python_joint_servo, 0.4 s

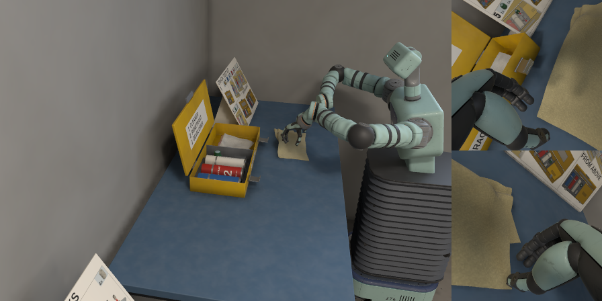R joints 97 55 -81 117 97 -119 157, 527 -144 19, 0 0 -100, 84 -54 0, 19, tips 13 22 105, 18 53 105, 4 54 105. L joints 103 69 -81 111 91 -66 67, 569 131 87, 0 0 -100, -91 42 0, 36, tips 13 -15 104, 18 -63 105, 3 -64 105. Torso joints 157. Base. Camera 569 1779 946, 15 -86 -49, -98 -19 2
right.servo_j([1.697, 0.966, -1.421, 2.049, 1.691, -2.073, 2.732])
right.gripper.move(0.019)
right.move_thumb(0.013, 0.022, 0.105)
right.move_index(0.018, 0.053, 0.105)
right.move_middle(0.004, 0.054, 0.105)
left.servo_j([1.801, 1.197, -1.410, 1.934, 1.590, -1.154, 1.168])
left.gripper.move(0.036)
left.move_thumb(0.013, -0.015, 0.104)
left.move_index(0.018, -0.063, 0.105)
left.move_middle(0.003, -0.064, 0.105)
torso.move(0.157)
base.move(0.000, 0.000, 0.000)

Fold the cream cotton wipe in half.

right.servo_j([1.699, 0.958, -1.412, 2.031, 1.678, -2.076, 2.608])
right.gripper.move(0.050)
right.move_thumb(0.012, 0.008, 0.104)
right.move_index(0.018, 0.071, 0.105)
right.move_middle(0.004, 0.070, 0.105)
left.move_index(0.018, -0.064, 0.106)
